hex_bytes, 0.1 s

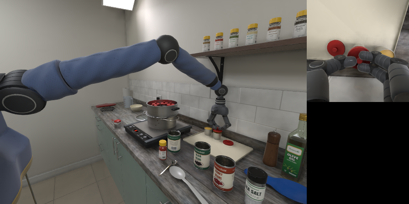R 428 392 870, 1 100 1, -55 -1 83, 2, tips 0 -14 158, 15 11 160, -15 10 159. Base. Camera 468, -1 22 98, 100 3 0

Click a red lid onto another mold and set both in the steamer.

8037F9843800800800FFF800800800800800800800800800800800800
